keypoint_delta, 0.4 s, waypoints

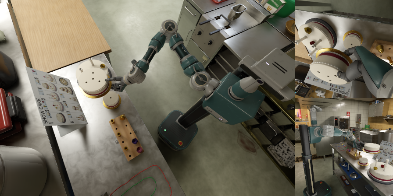R -181 753 430, -99 15 4, 15 99 2, 65, tips 15 19 124, 24 100 126, 6 97 125, -10 43 56, -22 41 51. Base. Camera 1822, 7 91 40, 100 -8 0

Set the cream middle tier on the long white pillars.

R442507607504513515499483514t502529492i500485503m501483500r500499500l500500500 B500500500
